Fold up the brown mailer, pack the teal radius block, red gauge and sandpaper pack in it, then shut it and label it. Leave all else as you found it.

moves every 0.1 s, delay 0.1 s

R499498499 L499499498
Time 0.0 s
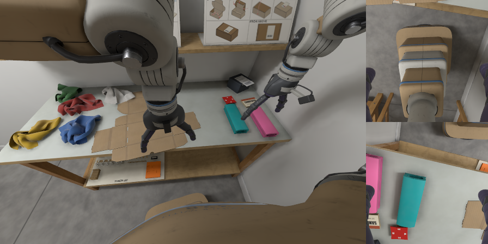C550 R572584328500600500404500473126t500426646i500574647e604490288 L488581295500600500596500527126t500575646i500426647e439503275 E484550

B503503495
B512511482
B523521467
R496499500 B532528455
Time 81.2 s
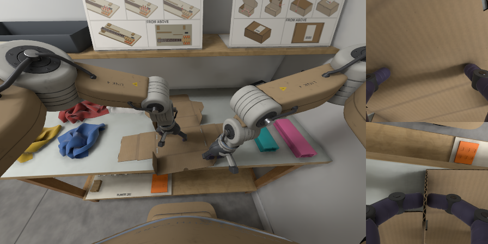C549 R530622305491599513402493483000t500489630i500506631e583532306 L487624333507597524404500527092t500555646i500446645e438530300 E497549

hold
Rt500509495i500486491
Li500506501
Lt500494500
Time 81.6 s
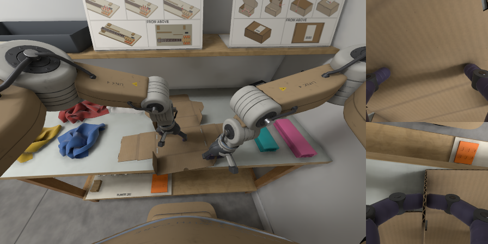C549 R530622305491599513402493483000t500490629i500505630e584532306 L487624333507597524404501527092t500555646i500446646e438530300 E497549

hold
Lt500494501
Lt500495501i500505502
hold
Lt500496501i500504502
hold
R498493504499500499500 Lt500495501i500505501
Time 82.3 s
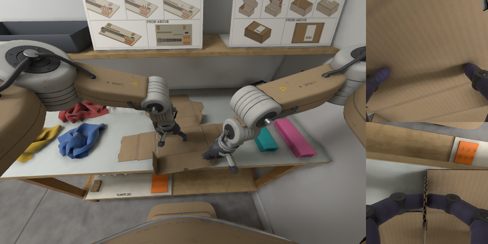C549 R530622305491599513402493483000t500491629i500505630e584532306 L487624333507597524404501527092t500555645i500446646e438530300 E497549

R497486510497500499500
R496484515497500500500 Li500506501
R496485518497500500500e499488498
R495487521497500500500 Li500505502
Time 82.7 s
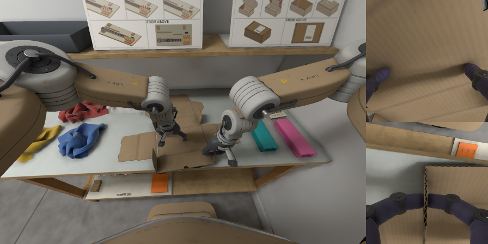C549 R529618308491599509402493483000t500491630i500505631e584529306 L487624333507597524404501526092t500555645i500446645e438530300 E497549

R494490523497500499500
R494495524497500500500 Lt500495501i500504502
R494499524497500500500 Li500505501
R494504524497500500500 Lt500494501i500506501
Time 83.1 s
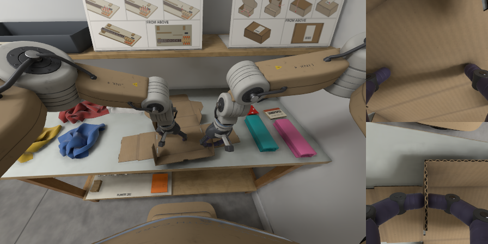C549 R528615317492600504402493483000t500491629i500505630e582527306 L487625333507597524403501526092t500555645i500446646e437530300 E497549

R494507524497500499500 Lt500493501i500507501
R495510521497500499500
R496511517498500500500 Lt500494501
R497508510 Li500506501
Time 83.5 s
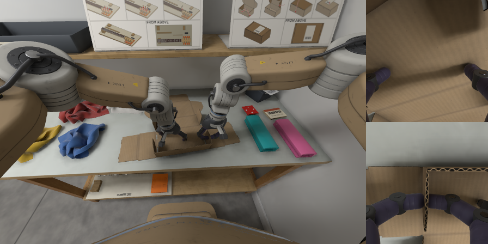C549 R526617326494600498402493484000t500490629i500505630e576529307 L487625333507597524403501526092t500555645i500446646e438530300 E497549

R499504503
R500497492502500500500
R502491482504500501500
R503491475504500501500 Lt500495501i500505502
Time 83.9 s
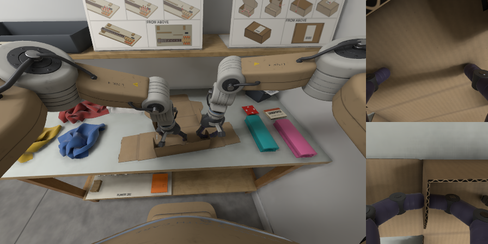C549 R526618327494600498402493484000t500490629i500505630e575529307 L487625333507597524403501526092t500554645i500446645e438530299 E497549

R504492472504500501500t500507496i500488492
R502495480t500503498i500495497
R500497491501500500500t500499500i500501500
Rt500497500i500503500 Lt500494501i500506501
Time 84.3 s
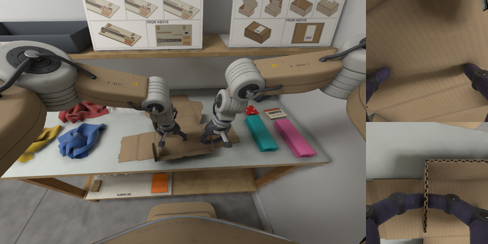C549 R528615318492600504402493483000t500490630i500505630e581528306 L487625333507597524403501526092t500554645i500446646e437530300 E497549

Rt500495500i500505500 Li500507501
Rt500486499i500517499 Lt500493501
Rt500485500i500519500
Rt500491500 Lt500494501
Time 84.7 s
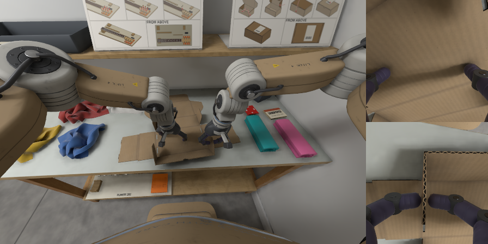C549 R528615318492600504402493483012t500483630i500512630e581528305 L487625333507597524403501526092t500554645i500446646e438530299 E497549

hold
Li500506502
hold
hold
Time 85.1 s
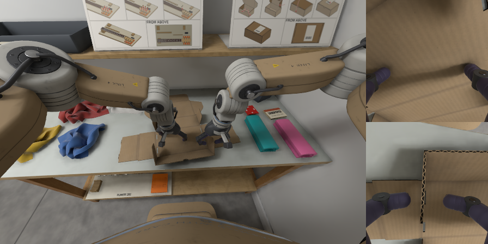C549 R528615318492600504402493483036t500474630i500526630e581528305 L487625333507597524403501526092t500555645i500446646e438530299 E497549

R500498499e499495499
R500487507502501500500e499481496 Lt500493501i500508501
R499473518505501501500e500474494
R500469530507500501500e500477494
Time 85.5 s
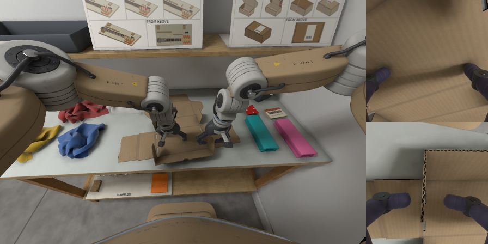C549 R528613319492600505402493484036t500474630i500526630e581524305 L487624333507597524403501526092t500554645i500446646e437530299 E497549

R501474537508500501500
R500482541508501501500
R499487542508501501500 Lt500494501i500507501
R495495543508500501500
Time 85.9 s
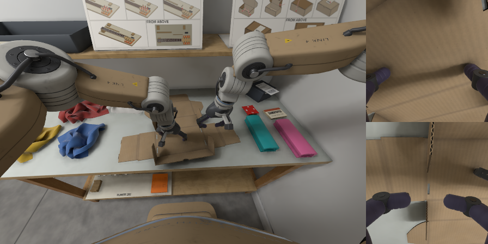C549 R528603334491598515402493484036t500474630i500526630e581517303 L487624333507597524403501526092t500554645i500446646e438530300 E497549

R490503542509500501500 Li500506502
R487510541509501501500
R486512540509501502500 Lt500495501
R485514541508501502500 Lt500494501i500506501
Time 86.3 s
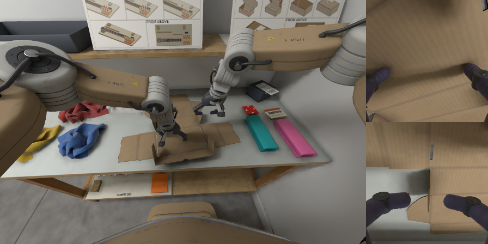C549 R525603352489596526402493484036t500474630i500526630e574520305 L487624333507597524403501526092t500554646i500446646e438530299 E497549

R485514540508501501500 Lt500493501i500508501
R489509526506500501500 Li500509501
R495503509504500501500
Li500508501
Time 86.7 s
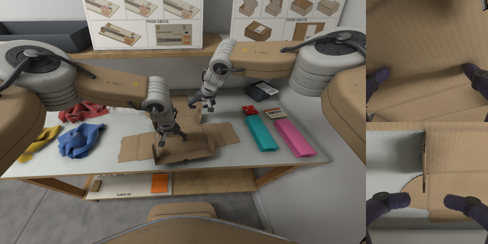C549 R520608368488593534402493484036t500474630i500526630e565527306 L487624333507597524403501526092t500554646i500446646e438530299 E497549

hold
Lt500494500i500507501
Lt500494501
Li500506502
R499500499 Lt500495501
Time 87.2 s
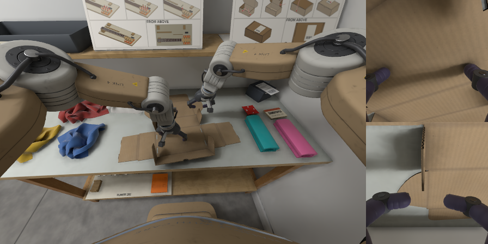C549 R519608368487592536402493484036t500474630i500526630e565527306 L487624333507597524403501526092t500554645i500446646e438530299 E497549

Li500505502
Li500506501
Lt500494501i500507501
Lt500493501i500508501
R500505499
R499519500500499499500 Lt500494501
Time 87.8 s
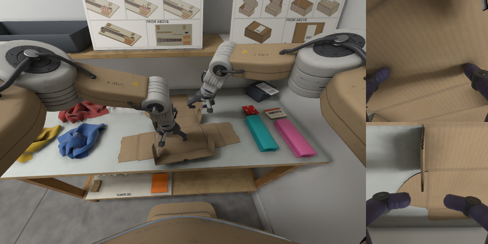C549 R519609368487592536402493484036t500474630i500526630e565528306 L487624333507597524403501526092t500554646i500446646e438530299 E497549

R499529501t500506500i500495500 Li500507502
R499529500500499500500
R500521499i500495500
R500510499t500499500i500499500 Li500507501
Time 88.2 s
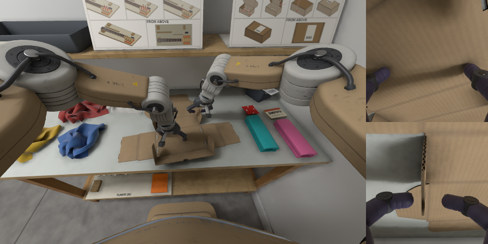C549 R519619369488593535402493483028t500478630i500523630e563534307 L487624333507597524403501526092t500554646i500446646e438530299 E497549

Rt500502499i500494498 Lt500493501i500508501
Rt500498500i500499500 Li500509501
Rt500502499i500494498 Li500508501
Rt500504501i500496501
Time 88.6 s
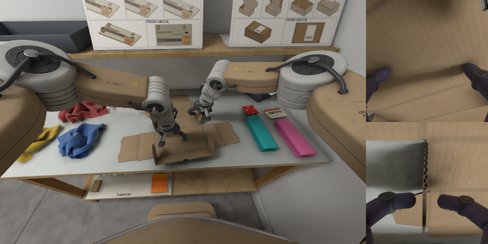C549 R519622369487593536402493482023t500479629i500519629e563536307 L487624333507597524403501526092t500554646i500446646e438530299 E497549

Lt500494501
Rt500504501i500497502 Li500507502
Rt500503500i500496501 Li500506502
Rt500503500i500495500 Li500506501
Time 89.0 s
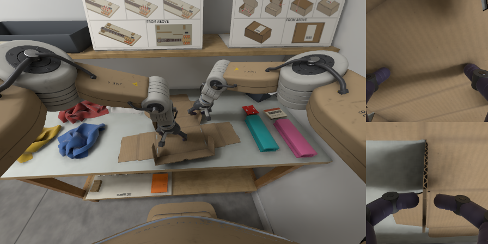C549 R519622369487593536402493482015t500483630i500515631e563536307 L487624333507597524403500526092t500554646i500446646e438530299 E497549

Rt500504500i500494500
Rt500504500i500495500 Li500508501
Rt500504500i500495500
Rt500504500i500495500 Li500507502
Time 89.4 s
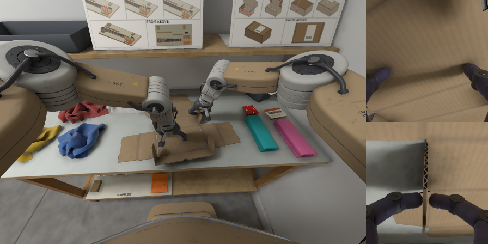C549 R519622369487593536402493482005t500488630i500509631e563536307 L487624333507597524403500526092t500554646i500446646e438530299 E497549

Rt500504500
Rt500503497i500494496 Lt500495501i500506502
Rt500507494i500487490 Li500506501
Rt500511490i500480484 Lt500494501i500507501
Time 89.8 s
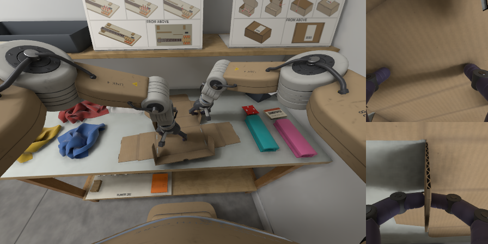C549 R519622369487593536402493482000t500491631i500506632e563536307 L487624333507597524403501526092t500554646i500446646e438530299 E497549

Rt500511492i500482486 Lt500493501i500508501
Rt500512492i500481486
Lt500494500i500507501
hold
R500496496
R501489490 Lt500495501i500506501
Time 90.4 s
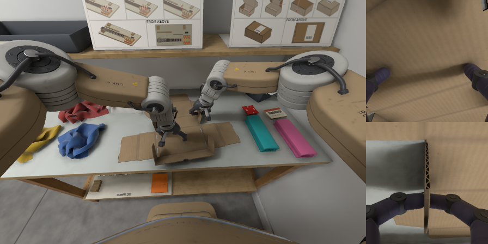C549 R519622369487593536402493482000t500491629i500505630e563536307 L487624333507597524403501526092t500554645i500446645e438530299 E497549

R503483483 Li500505501
R504482478 Lt500496501
R504486476 Li500504502
R503490474e515489498
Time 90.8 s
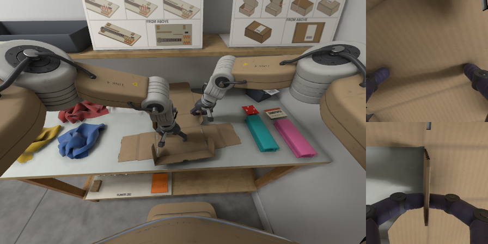C549 R520616362487592536402493482000t500491630i500505630e569532307 L487624332507597524404500527092t500554645i500445645e438530299 E497549

R503496472e512491498 Lt500497501
R504501471e511498499 Lt500496501i500505502
R505506472e511501499 Lt500495501i500507501
R504510475e508505500 Lt500494501i500508501
